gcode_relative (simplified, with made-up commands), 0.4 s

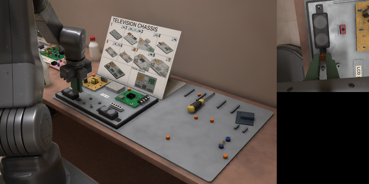R 415 291 773, 0 21 -98, 100 -1 0, 11. Base. Camera -167 -620 1355, 61 61 -50, 68 -73 -7

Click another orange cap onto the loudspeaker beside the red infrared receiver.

G91 G1 X0.7 Y-0.5 Z-15.8 A0.0 B0.0 C0.0 S0.0
